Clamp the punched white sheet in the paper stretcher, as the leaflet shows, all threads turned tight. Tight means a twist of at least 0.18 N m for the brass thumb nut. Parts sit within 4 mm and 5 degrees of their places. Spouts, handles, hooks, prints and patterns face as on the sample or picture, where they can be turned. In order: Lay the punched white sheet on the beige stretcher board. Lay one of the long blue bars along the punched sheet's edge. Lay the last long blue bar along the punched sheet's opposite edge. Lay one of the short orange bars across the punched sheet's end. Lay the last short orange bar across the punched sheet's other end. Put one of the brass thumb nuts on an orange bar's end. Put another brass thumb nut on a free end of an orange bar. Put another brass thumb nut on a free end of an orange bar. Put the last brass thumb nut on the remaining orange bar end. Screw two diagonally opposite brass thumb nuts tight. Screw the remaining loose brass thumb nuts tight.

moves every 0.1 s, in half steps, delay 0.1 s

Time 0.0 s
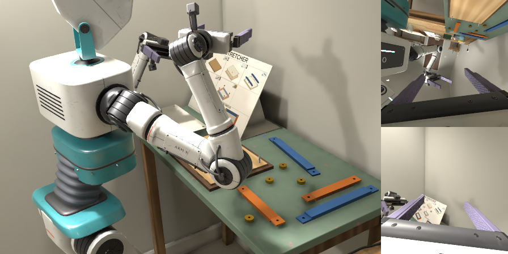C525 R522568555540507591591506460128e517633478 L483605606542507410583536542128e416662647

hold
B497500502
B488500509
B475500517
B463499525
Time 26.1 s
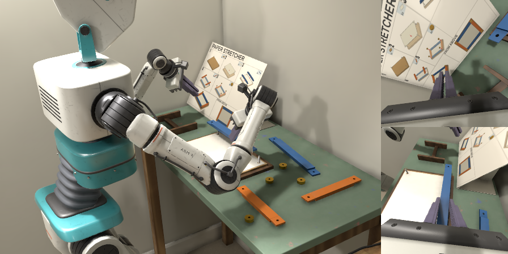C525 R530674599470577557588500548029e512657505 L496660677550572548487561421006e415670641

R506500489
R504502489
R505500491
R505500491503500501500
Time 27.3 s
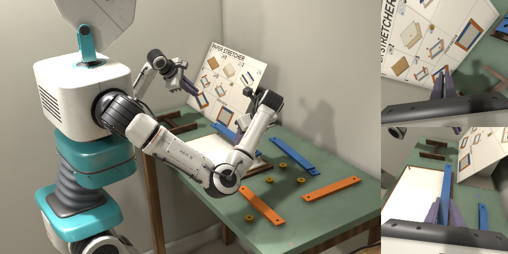C525 R533674593469575558588499548029e512656500 L496660677550572548487561421006e415670641

R508502488
R505502491503500501500
R505504491
R507504490
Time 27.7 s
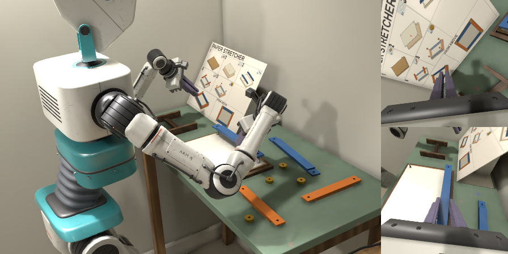C525 R535675590469575558588499548029e512656498 L496660677550572548487561421006e415670641

R505506491
R501508497
R500510500
R500512500
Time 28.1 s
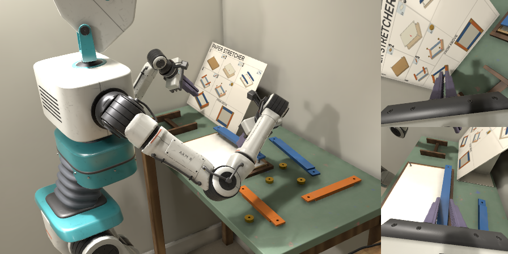C525 R535676589469575559588499548029e511657497 L496660677550572548487561421006e415670641

R500512500
R500510500
R502510499
R502510499
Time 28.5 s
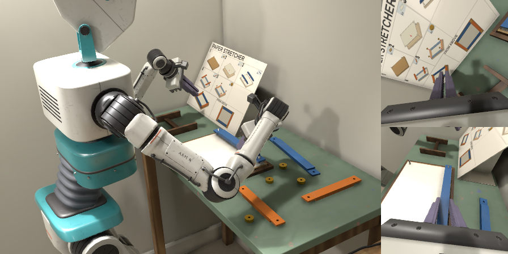C525 R535679589469575559588499548029e511657497 L496660677550572548487561421006e415670641

R502510499
R502512499
R502512499e494508505
R502510499
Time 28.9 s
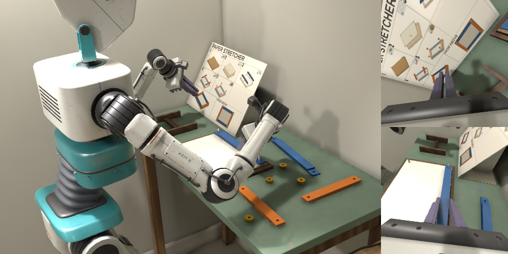C525 R536681589469575559588499548029e510658497 L496660677550572548487561421006e415670641

R500510500
R500500500
hold
hold
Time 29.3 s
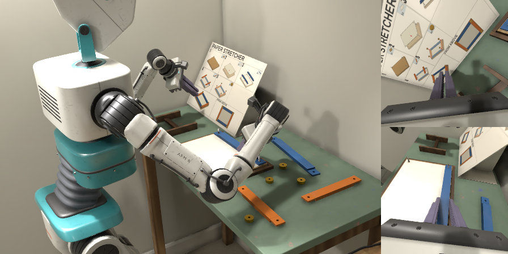C525 R536681589469575559588499548029e510659497 L496661677550572548487561421006e415670641

hold
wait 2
R500490500
R500478500
R500472500
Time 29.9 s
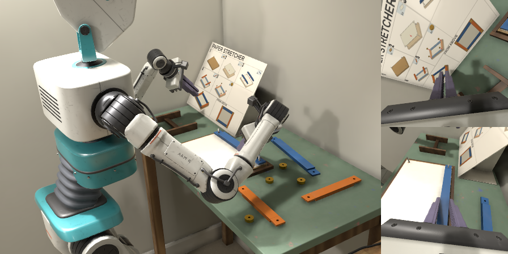C525 R536679589469575559588499548029e510658498 L496660677550572548487561421006e415670641

R500472500
R500472500
R500474500
R500484500
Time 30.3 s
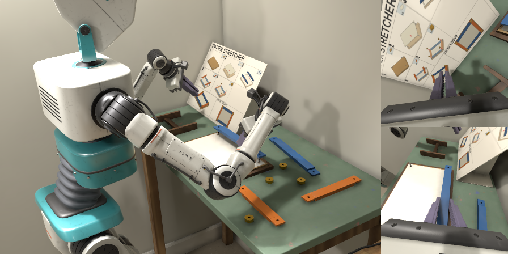C525 R536673589469575559588499548029e512656498 L496660677550572548487561421006e415670641

hold
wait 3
R500502500502500499500
R499506498504500500500
R499510498504500500500
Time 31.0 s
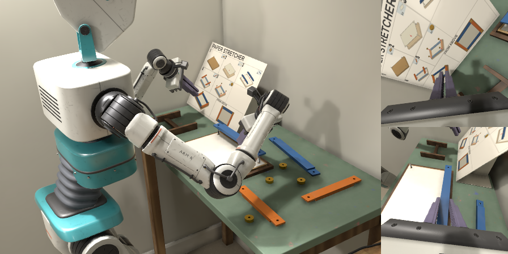C525 R536673589469574559588498548029e512656497 L496660677550572548487561421006e415670641

R499510498504500500500
R499510498504500500500
R500510500
R500514500
